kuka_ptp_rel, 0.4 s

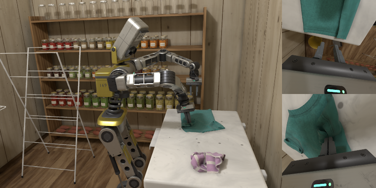R joints 98 12 -122 92 -98 58 7, 474 -34 875, 24 -2 -97, -95 22 -24, 2. L joints 105 38 -114 81 -76 77 -56, 521 228 981, 0 0 -100, -100 8 0, 31. Torso joints 437. Base. Camera 388 -1528 1535, -14 94 -30, 99 13 -4

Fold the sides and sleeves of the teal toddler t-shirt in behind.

R: PTP_REL {A1 0.45, A2 0.32, A3 1.06, A4 -1.23, A5 2.80, A6 1.31, A7 -2.23}
R: GRIP(0.0)
